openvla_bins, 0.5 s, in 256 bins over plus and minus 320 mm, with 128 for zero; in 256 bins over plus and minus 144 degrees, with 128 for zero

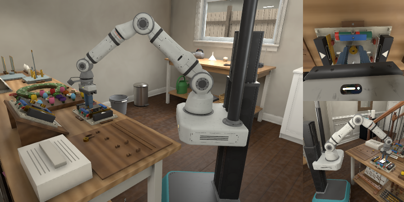R -350 22 1142, -1 94 33, -71 -23 66, 31. Base. Camera 459, 0 -94 -33

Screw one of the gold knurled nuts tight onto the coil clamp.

128 128 128 128 77 110 71 128 128 128
